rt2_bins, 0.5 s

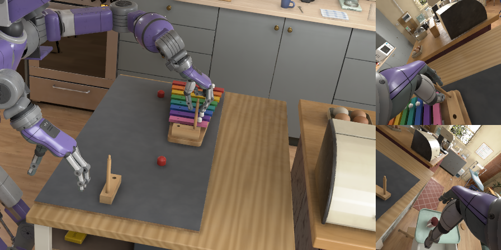R 388 -434 1097, 0 0 -100, 100 0 0, 96, tips 15 -12 123, 21 106 124, 4 106 125, -13 107 122. L 624 165 1019, 0 -1 -100, -98 -21 0, 20, tips 15 -29 124, 24 -65 126, 6 -64 125, -10 -40 66. Base. Camera 723 -1346 1767, -7 88 -48, 98 14 12

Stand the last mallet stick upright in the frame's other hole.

0 128 128 128 128 128 128 0 128 128 128 128 128 128 128 128 128 128 128 128 128 127 168 128 128 128 186 128 130 128 127 126 128 128 126 128 128 128 128 128 128 128
